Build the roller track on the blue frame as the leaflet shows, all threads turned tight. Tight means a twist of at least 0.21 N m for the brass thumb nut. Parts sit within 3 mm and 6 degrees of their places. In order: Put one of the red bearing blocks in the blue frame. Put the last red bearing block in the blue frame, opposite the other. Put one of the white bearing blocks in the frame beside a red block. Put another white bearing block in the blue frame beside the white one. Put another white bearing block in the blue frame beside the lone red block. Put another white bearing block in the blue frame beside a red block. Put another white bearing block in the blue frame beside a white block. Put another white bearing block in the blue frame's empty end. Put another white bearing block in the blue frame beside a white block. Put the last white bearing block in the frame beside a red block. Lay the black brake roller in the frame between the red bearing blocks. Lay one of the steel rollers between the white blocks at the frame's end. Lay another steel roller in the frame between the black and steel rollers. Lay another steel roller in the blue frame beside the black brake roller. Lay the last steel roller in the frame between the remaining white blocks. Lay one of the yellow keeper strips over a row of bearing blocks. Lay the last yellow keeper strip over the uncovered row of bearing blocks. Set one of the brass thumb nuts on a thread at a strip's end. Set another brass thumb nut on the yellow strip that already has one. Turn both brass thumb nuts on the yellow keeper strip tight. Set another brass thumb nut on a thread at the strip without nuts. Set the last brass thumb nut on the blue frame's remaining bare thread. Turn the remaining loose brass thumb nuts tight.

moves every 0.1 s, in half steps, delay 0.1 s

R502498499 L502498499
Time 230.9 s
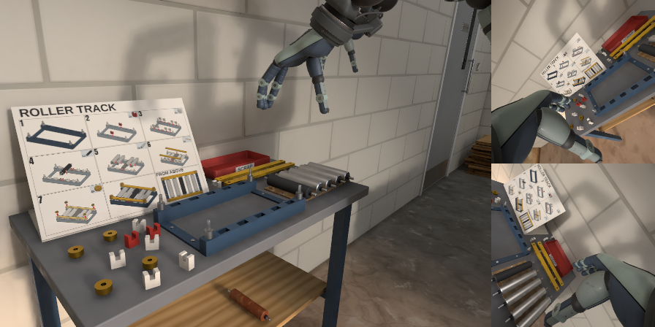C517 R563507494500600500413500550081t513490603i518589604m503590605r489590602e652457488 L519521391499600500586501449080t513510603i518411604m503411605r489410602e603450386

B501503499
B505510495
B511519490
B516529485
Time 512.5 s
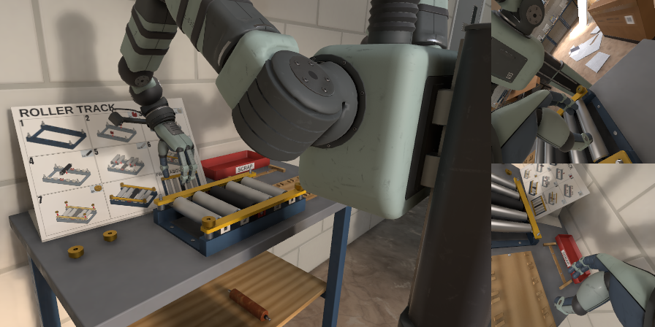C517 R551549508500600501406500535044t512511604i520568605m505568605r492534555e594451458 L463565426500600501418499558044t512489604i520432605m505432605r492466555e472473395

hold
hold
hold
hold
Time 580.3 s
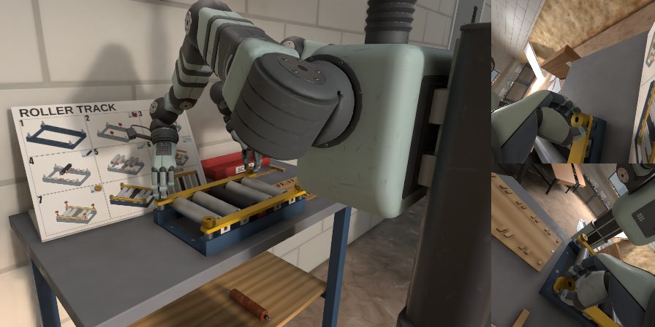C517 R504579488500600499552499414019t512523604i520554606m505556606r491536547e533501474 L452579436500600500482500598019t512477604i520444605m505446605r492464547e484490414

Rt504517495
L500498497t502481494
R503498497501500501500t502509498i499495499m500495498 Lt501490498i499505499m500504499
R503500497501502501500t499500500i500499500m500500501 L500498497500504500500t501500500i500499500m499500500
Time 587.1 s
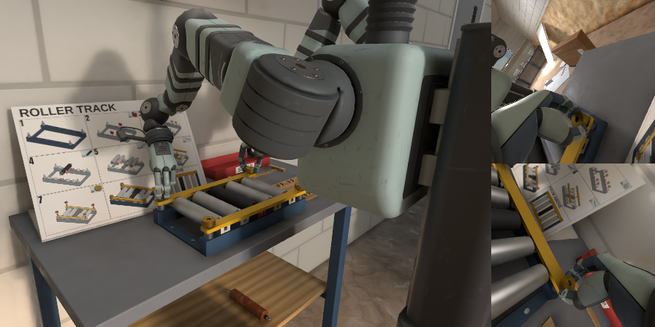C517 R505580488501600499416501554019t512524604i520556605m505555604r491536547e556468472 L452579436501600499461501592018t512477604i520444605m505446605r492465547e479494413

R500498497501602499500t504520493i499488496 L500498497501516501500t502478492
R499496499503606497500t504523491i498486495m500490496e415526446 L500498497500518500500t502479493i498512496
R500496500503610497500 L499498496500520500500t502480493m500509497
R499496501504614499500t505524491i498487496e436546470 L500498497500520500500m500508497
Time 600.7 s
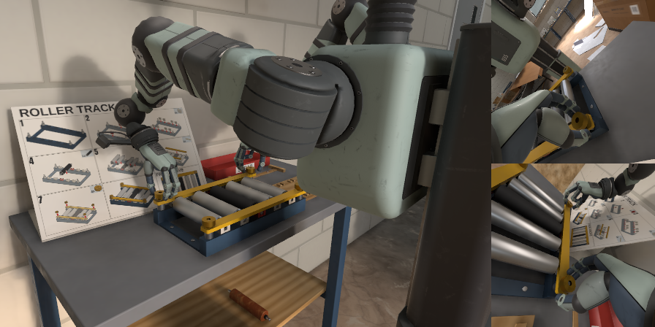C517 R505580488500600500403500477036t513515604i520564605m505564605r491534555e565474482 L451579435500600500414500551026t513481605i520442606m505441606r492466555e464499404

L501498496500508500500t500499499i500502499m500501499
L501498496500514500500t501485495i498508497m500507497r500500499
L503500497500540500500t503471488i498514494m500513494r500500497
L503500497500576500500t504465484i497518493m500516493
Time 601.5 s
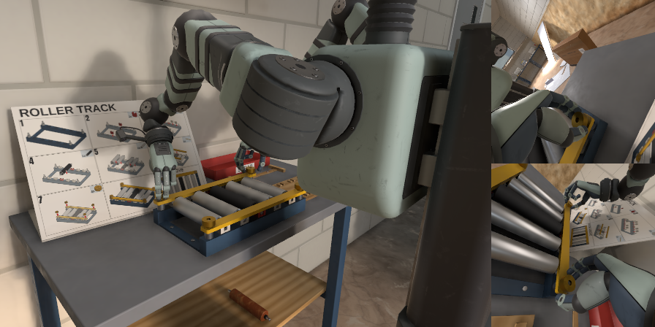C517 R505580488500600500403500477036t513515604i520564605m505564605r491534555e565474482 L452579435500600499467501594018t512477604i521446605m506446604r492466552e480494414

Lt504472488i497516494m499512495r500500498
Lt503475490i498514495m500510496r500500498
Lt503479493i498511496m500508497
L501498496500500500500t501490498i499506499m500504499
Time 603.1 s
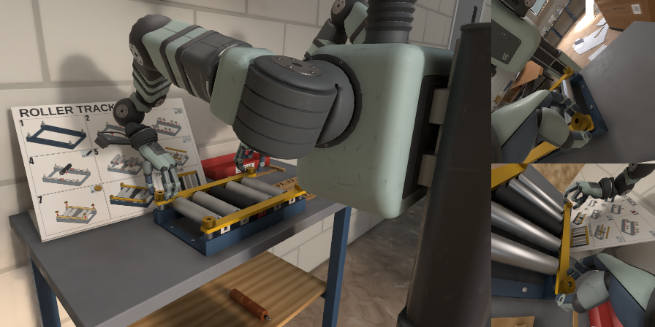C517 R505579488500600500403500477036t513515604i520564605m505564605r491534555e565474482 L451579435500600500413500550037t512486604i520436605m505436606r492466555e463498403

hold
hold
L501500496
hold
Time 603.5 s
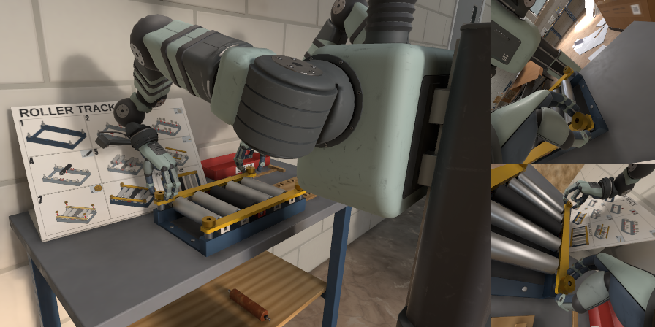C517 R505580488500600500403500477036t513515604i520564605m505564605r491534555e565474482 L451579435500600500413500550036t512485605i520436605m505436606r492466555e463498404

hold
L501500496500502500500t500498500i500503500m500503500
L499502496500504500500t500495500i500506500m500506500
L499500496500504500500t500491500i500506500
L501500496500506500500t500495500i500506500m500506500
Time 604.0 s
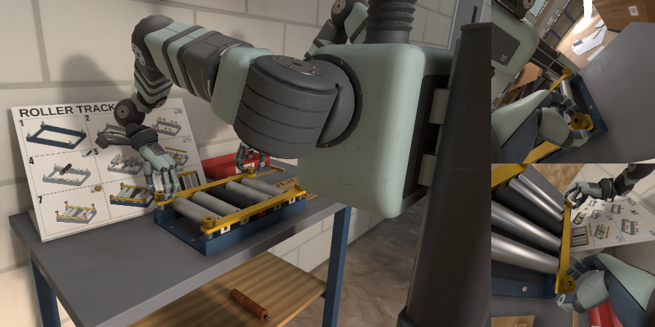C517 R505580488500600500403500477036t513515604i520564605m505564605r491534555e565474482 L451580435500600500415500552027t512481605i520441605m505441606r492466555e464498404

L503498497500510500500t500496500i500506500m500506500
L501498496500520500500t501494499i500503500m500503499
L501500496501554499500t502479493i499509497m500509496r500500498
L501500496501586499500t503467485i498515494m499515492
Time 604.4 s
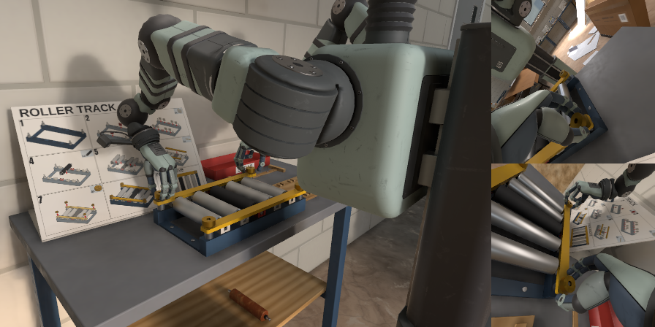C517 R505580488500600500403500477036t513515604i520564605m505564605r491534555e565474482 L451580435501600500427500568021t513478605i520445606m505444605r492466555e469497408

L501498496500602500500t504467485i498515494r500500497
L501498496500598500500t503467485i497516494m500516493
L501496493500564500500t503469486r500500498
Lt501470487m501515494r500500498
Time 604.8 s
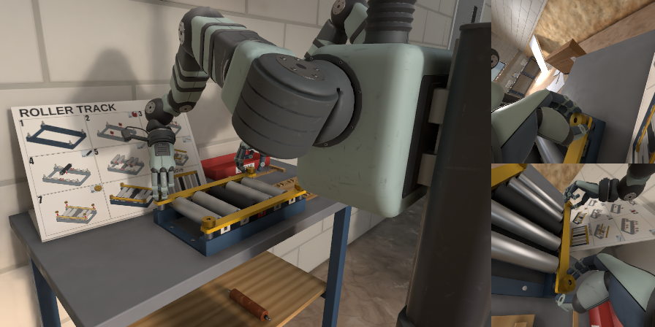C517 R505580488500600500403500477036t513515604i520564605m505564605r491534555e565473482 L451580436501600499479501598018t514476604i521445605m504445605r492466552e481493414

Lt500472488i498514495m500513495r500500498
Lt500474490i498512496m500511496r500500498
L500498494t500481494i499509498m500508497
L500498494501500501500t500494499i499503500m500503499r500500501
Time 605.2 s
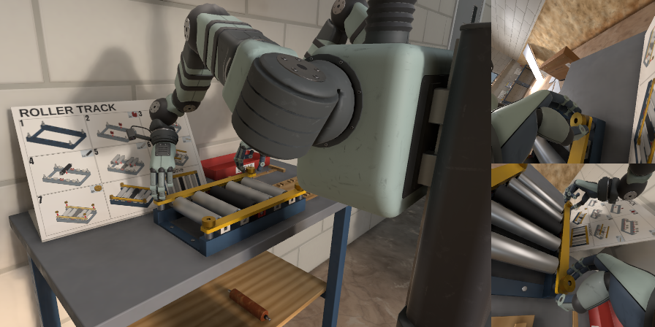C517 R505580488500600500403500477036t513515604i520564605m505564605r491534555e565473482 L451580435501600500483501599019t514477604i521445605m505445605r492466550e484492415

L500498494501502501500t501500500i499500500m500500499
L500498494500496500500t501500500i499499500
L500500494500484500500t500500499m500499500
L500500497500446500500i500498499m500499500
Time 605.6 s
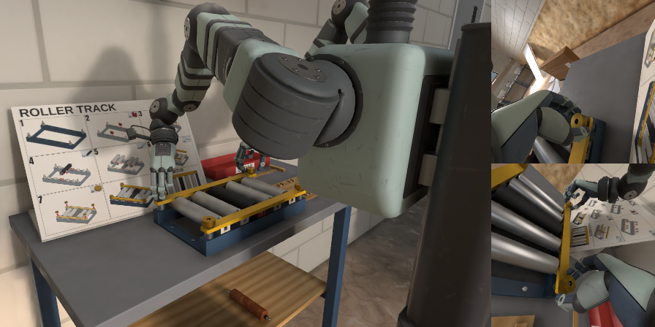C517 R505580488500600500403500477036t513515604i520564605m505564605r491534555e565474482 L451580435500600500479500598024t514480605i520444605m505444605r492466551e483492414

L500500497500408500500t500501499i500497499m500497500
L500500497500388500500t500505500i500493500m500493500r500500501
L501500496500392500500t500506500i500493501m500493500r500500503
L501498496500432500500t499504500
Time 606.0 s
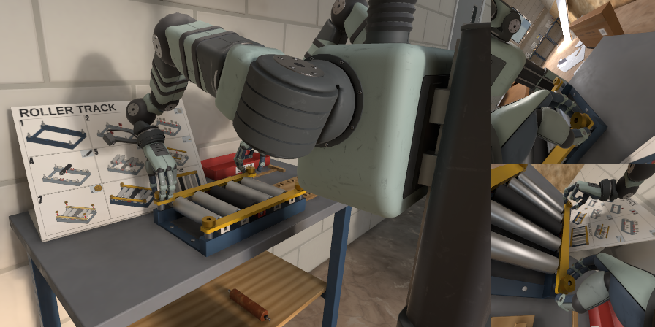C517 R505580488500600500403500477036t513515604i520564605m505564605r491534555e565474482 L451580435500600500425500567030t514483604i520440605m505439605r492466552e471497409

L501498496500474500500i500498500m500498500r500500503
hold
hold
hold
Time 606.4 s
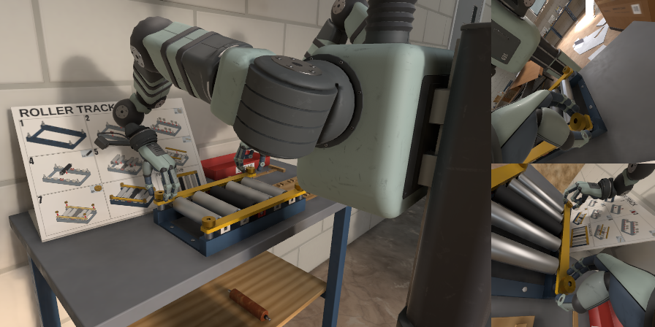C517 R505579488500600500403500477036t513515604i520564605m505564605r491534555e565474482 L451580435500600500413500550036t513485604i520436605m505436605r492466555e463499404

hold
L501498499500502500500t500496500i500503500m500503500
L504496501500504500500t500493500i500507500m500507500
L506496500500506500500t500490500i500510500m500510500
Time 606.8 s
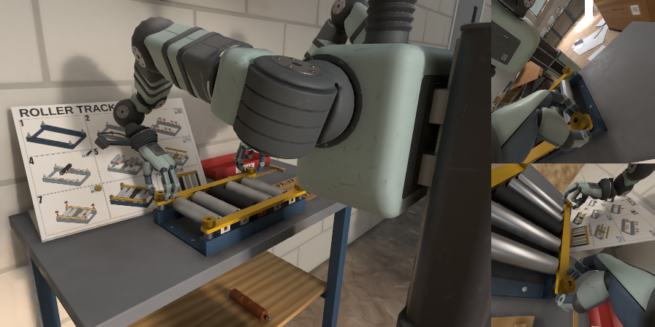C517 R505580488500600500403500477036t513515604i520564605m505564605r491534555e565474482 L451580435500600499414500551033t513484604i520438605m505437605r492466555e463499404

L504498499501506499500t500496500i500502500m500502500
L501500496501510499500t501484496i499507498m500507497r500500498
L500500497500522500500t503472489i498513496m500511495
L501498496501554501500t504465483i498518494m499516493r500500497
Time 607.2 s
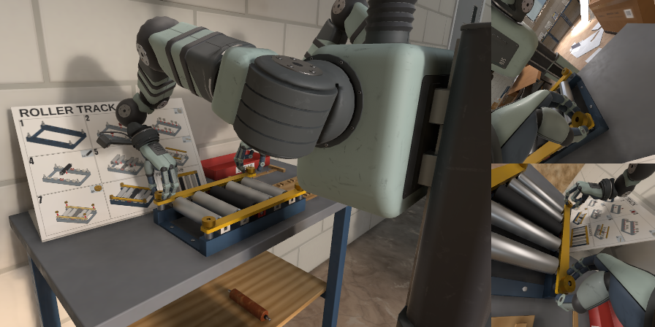C517 R505580488500600500403500477036t513515604i520564605m505564605r491534555e565474482 L451579436501600500419501559019t513476604i520443605m505445604r492466554e466498407

L501498496501586501500t503470486i498517494m499513494
L501498496500602500500t502477491i498515495m500511496r500500498
L501498496500598500500r500500498
L500498494500562500500i499514496m501510497r500500498
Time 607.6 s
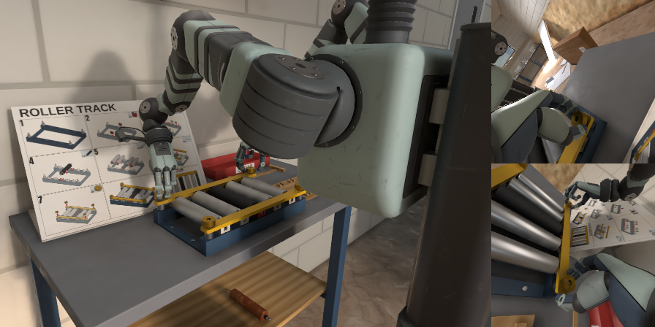C517 R505580488500600500403500477036t513515604i520564605m505564605r491534555e565473482 L452579436500600500473500596018t513475604i519443605m505445604r492466551e482493414

L499498496500524500500t502479492i499513496m500509497r500500498
Lr500500498
Lt502478491i498513496m499510496r500499498
L499498496t502482494i498510497m500508497r500500499
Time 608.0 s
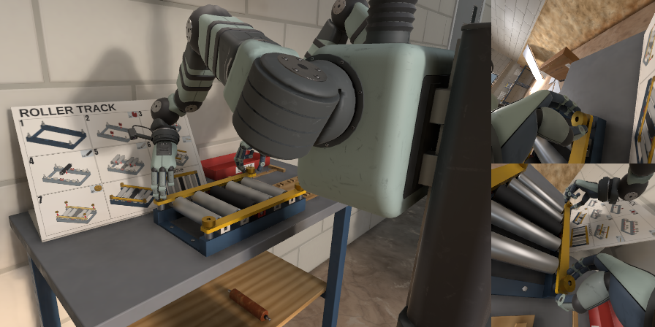C517 R505580488500600500403500477036t513515604i520564605m505564605r491534555e565474482 L452579436501600499484501599018t512475604i520443605m505445605r492466549e484492415

L499498496501500501500t501494498i500503499m500503499
Lt501500500i501500500m501500500r500501501
L499498496500494500500t500501500i500499500m500499500r500500501
L499498496500482500500i500499500m500499500
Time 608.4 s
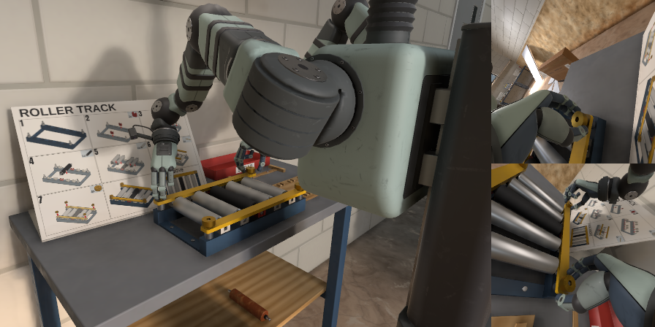C517 R505579488500600500403500477036t513515604i520564605m505564605r491534555e565474482 L452579436501600500484500599022t513478604i521442605m505444605r492466549e484492415

L500500497501444501500t500500499i500499500m500499500
L500500497501406501500t501502500i500497500m500497500
L500502497500386500500t501508500i500494500m500493500r500500502
L501500496500392500500t501509500i500494500m500492500r500500504e410530446
